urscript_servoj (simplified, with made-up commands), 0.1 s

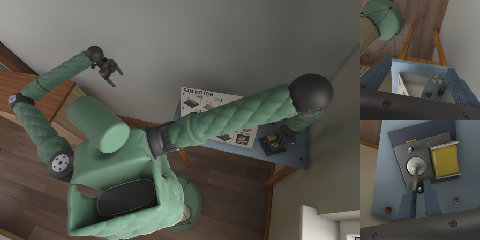R joints 23 129 -104 113 138 -18 33, 23 -857 91, 0 0 -100, 100 -1 0, 14. L joints 92 36 -80 117 104 -90 -43, 622 8 383, -12 -17 -98, 82 -58 0, 90. Torso joints 903. Base. Camera -312 -313 1296, 49 1 -87, -24 -96 -15
right: servoj([0.4079, 2.2451, -1.8137, 1.9645, 2.4015, -0.3108, 0.5673])
right: rq_move(223)
left: servoj([1.5997, 0.6264, -1.3988, 2.0380, 1.8146, -1.5724, -0.7530])
left: rq_move(47)
set_torso([0.903])
set_base([0.000, 0.000, 0.0000])

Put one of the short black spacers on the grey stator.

right: servoj([0.4061, 2.2360, -1.8153, 1.9609, 2.3997, -0.3041, 0.5707])
right: rq_move(229)
set_base([0.000, 0.000, -0.0003])
